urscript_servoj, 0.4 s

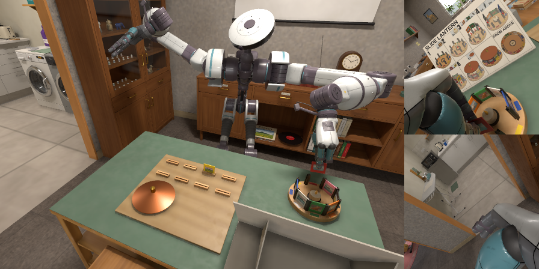R joints 79 119 -11 132 -109 98 0, 489 -607 463, 86 -35 -36, -48 -78 -40, 119, tips 21 -14 152, 30 130 154, 6 130 155. L joints 134 64 -91 115 57 -71 54, 783 304 137, 12 12 -99, -99 2 -11, 0, tips 21 -47 153, 25 -65 155, 9 -55 79. Torso joints 276. Base. Camera 1464 -16 648, -83 -16 -53, -19 98 0
servoj([1.3852, 2.0783, -0.1845, 2.3042, -1.8941, 1.7187, 0.0049]) # right
rq_move(0) # right
set_thumb([0.021, -0.014, 0.152]) # right
set_index([0.030, 0.130, 0.154]) # right
set_middle([0.006, 0.130, 0.155]) # right
servoj([2.3383, 1.1109, -1.5941, 2.0110, 0.9908, -1.2454, 0.9377]) # left
rq_move(255) # left
set_thumb([0.021, -0.047, 0.153]) # left
set_index([0.025, -0.065, 0.155]) # left
set_middle([0.009, -0.055, 0.079]) # left
set_torso([0.276])
set_base([0.000, 0.000, 0.0000])

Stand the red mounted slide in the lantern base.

servoj([1.3826, 2.0789, -0.1819, 2.3036, -1.8933, 1.7203, 0.0057]) # right
servoj([2.3281, 1.1263, -1.5940, 2.0119, 0.9835, -1.2353, 0.9261]) # left
rq_move(254) # left
set_thumb([0.022, -0.056, 0.150]) # left
set_index([0.027, -0.056, 0.152]) # left
set_base([0.000, 0.000, -0.0001])
